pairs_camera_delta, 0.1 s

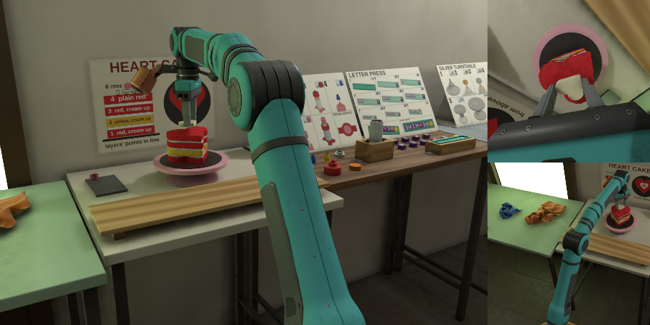R -160 -127 1309, 0 95 30, -17 30 -94, 48. Camera 460, -1 -95 -30

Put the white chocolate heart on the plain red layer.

position x=+0 y=+6 z=+2 rotation rx=-0.1 ry=+1.4 rz=+0.5 grip=-2
